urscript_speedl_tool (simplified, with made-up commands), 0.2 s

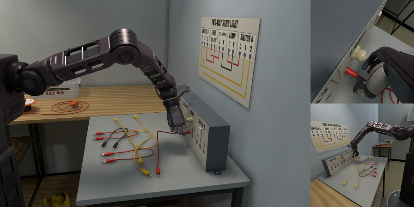R 109 438 936, 22 91 34, 17 31 -93, 10, tips 14 24 90, 14 55 92, 6 37 62, -9 34 54, -19 34 49. Base. Camera 1309, 0 32 95, 100 0 0

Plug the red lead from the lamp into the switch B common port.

speedl(in_tool([-0.070, 0.033, -0.082, -0.17, 0.10, 0.30]), a=5)
rq_move(218)
set_thumb([0.000, -0.010, 0.005])
set_index([0.001, 0.011, 0.000])
set_middle([0.000, 0.000, 0.000])
set_ring([0.000, 0.000, 0.005])
set_little([0.004, 0.000, 0.005])
set_base([0.000, 0.000, 0.00])
